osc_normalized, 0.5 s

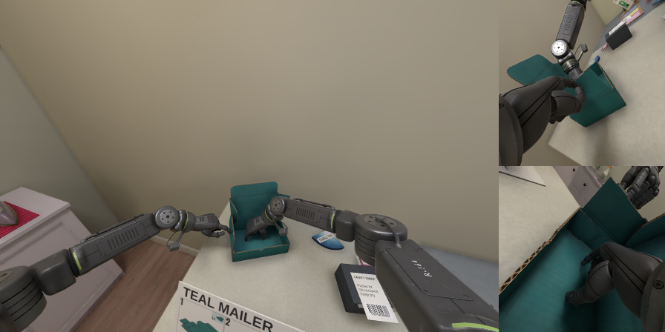R 544 -70 815, 1 0 -100, 2 100 0, 38, tips 13 5 105, 12 75 106, 5 36 62, -8 34 55, -18 31 46. L 516 72 899, 7 -30 -95, -20 93 -31, 0, tips 27 -66 79, 23 -87 103, 4 -34 54, -9 -31 49, -19 -32 46. Base. Camera 139 -6 1451, 83 -8 -55, -10 -100 0

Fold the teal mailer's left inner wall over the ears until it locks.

[0.000, 0.001, 0.000, 0.000, 0.000, 0.000, 0.07, 0.000, 0.000, 0.000, 0.000, 0.000, 0.000, 0.000, 0.000, 0.000, 0.000, 0.000, 0.000, 0.000, 0.000, 0.000, 0.003, -0.016, -0.003, 0.015, 0.004, 0.001, 1.00, 0.000, 0.000, 0.000, 0.005, -0.012, -0.003, 0.000, 0.000, 0.000, 0.000, 0.000, 0.000, 0.000, 0.000, 0.000, 0.000, 0.000, 0.000]
